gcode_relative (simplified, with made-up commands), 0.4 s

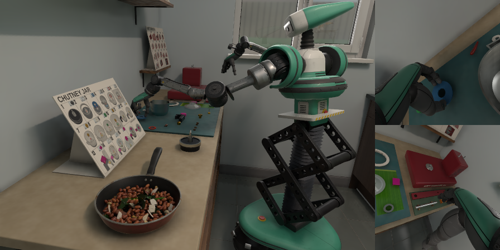R 592 3 1035, 0 0 -100, 100 0 0, 96, tips 15 -12 123, 21 106 124, 4 106 125, -13 107 122, -28 104 102. L 569 658 841, 0 1 -100, -70 -71 -1, 39, tips 13 -19 124, 23 -72 125, 6 -74 125, -10 -43 57, -22 -42 52. Base. Camera -697 1223 1244, 78 -54 -32, -56 -83 3

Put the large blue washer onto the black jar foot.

T2 G91 G1 X-60.9 Y-2.8 Z8.9 A-0.2 B0.0 C-4.4 S23.8
